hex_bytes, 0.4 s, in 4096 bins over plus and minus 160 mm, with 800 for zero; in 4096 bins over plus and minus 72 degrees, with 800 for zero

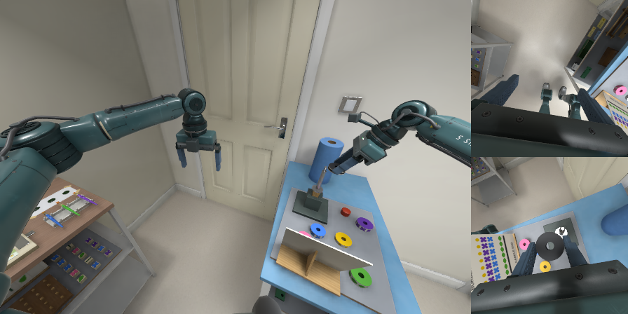R 338 305 416, -40 88 25, 53 0 85, 49. L -117 313 431, 0 100 0, 99 0 -16, 110. Base. Camera 570, 0 55 84, 100 0 0

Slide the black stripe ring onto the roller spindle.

8F798391A80080080094F800800800800800800000800800800
